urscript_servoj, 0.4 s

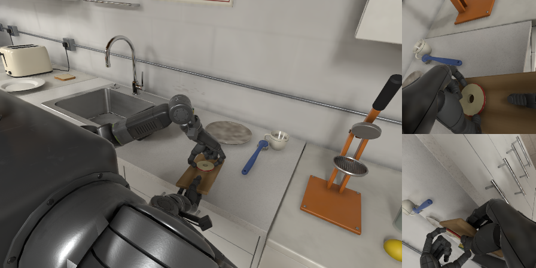R joints 29 28 -76 123 -27 -80 -113, 423 -44 70, 96 21 20, 22 -5 -98, 9, tips 15 35 124, 21 60 126, 4 59 125, -12 56 122, -28 55 110. L joints 52 11 -48 89 43 -83 8, 503 -20 72, -7 5 -100, -70 71 8, 40, tips 15 -9 116, 15 -83 114, 6 -43 74, -10 -40 66, -22 -39 60. Torso joints 380. Camera -62 -307 552, 76 42 -49, 52 -85 7
servoj([0.4976, 0.4905, -1.3190, 2.1499, -0.4664, -1.3945, -1.9673]) # right
rq_move(232) # right
set_thumb([0.015, 0.035, 0.124]) # right
set_index([0.021, 0.060, 0.126]) # right
set_middle([0.004, 0.059, 0.125]) # right
set_ring([-0.012, 0.056, 0.122]) # right
set_little([-0.028, 0.055, 0.110]) # right
servoj([0.8998, 0.1876, -0.8341, 1.5498, 0.7470, -1.4516, 0.1322]) # left
rq_move(149) # left
set_thumb([0.015, -0.009, 0.116]) # left
set_index([0.015, -0.083, 0.114]) # left
set_middle([0.006, -0.043, 0.074]) # left
set_ring([-0.010, -0.040, 0.066]) # left
set_little([-0.022, -0.039, 0.060]) # left
set_torso([0.380])

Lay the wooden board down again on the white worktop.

servoj([0.4963, 0.4910, -1.3196, 2.1498, -0.4779, -1.3882, -1.9620]) # right
rq_move(255) # right
set_thumb([0.015, 0.051, 0.119]) # right
set_index([0.020, 0.049, 0.122]) # right
set_middle([0.004, 0.055, 0.124]) # right
set_ring([-0.012, 0.051, 0.120]) # right
servoj([0.8915, 0.1889, -0.8374, 1.5462, 0.7416, -1.4391, 0.1292]) # left
rq_move(200) # left
set_thumb([0.015, -0.015, 0.114]) # left
set_index([0.015, -0.078, 0.113]) # left
set_middle([0.006, -0.043, 0.072]) # left
set_ring([-0.010, -0.040, 0.064]) # left
set_little([-0.021, -0.039, 0.058]) # left
